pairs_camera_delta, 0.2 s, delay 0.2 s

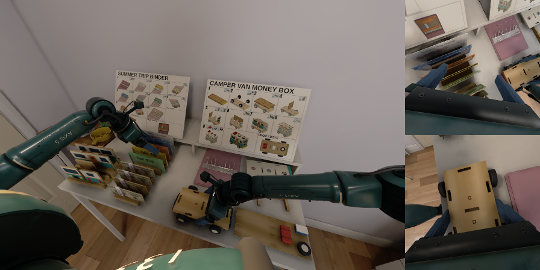R 4 261 536, -49 57 65, 29 -60 74, 100. L -209 31 580, 40 51 76, 60 49 -64, 110. Base. Head 16 39. Camera 571, 0 -78 -62

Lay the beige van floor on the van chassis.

R: position x=+1 y=+0 z=+0 rotation rx=-0.5 ry=+0.0 rz=+0.0 grip=+10 | L: position x=+0 y=+0 z=+0 | base forward=+0 left=+0 turn_left=+0.0 | head pan=-0.1 tilt=+0.0
